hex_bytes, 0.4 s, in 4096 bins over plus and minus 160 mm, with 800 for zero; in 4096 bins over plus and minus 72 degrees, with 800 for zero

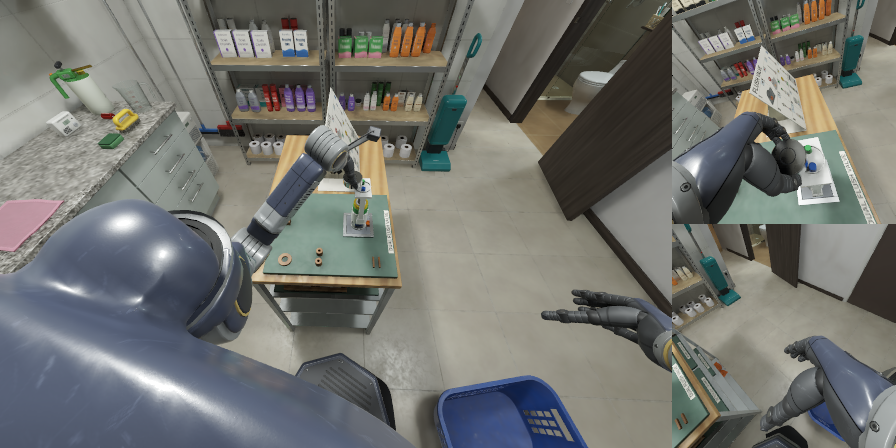R 427 428 127, -39 80 45, 90 23 37, 96, tips 15 -12 123, 21 106 124, 4 106 125, -13 107 122, -28 104 102. L 44 456 517, 36 93 8, 21 0 -98, 51, tips 15 -10 124, 24 -76 125, 6 -76 125, -10 -42 56, -22 -42 51. Head 32 53. Camera 728, -1 80 60, 100 1 0

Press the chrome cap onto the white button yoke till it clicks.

80080080080080080000080080080080080080080080080080080080080080080091481488980F7C38069D1800800800800800800800800800800800800800800800800800
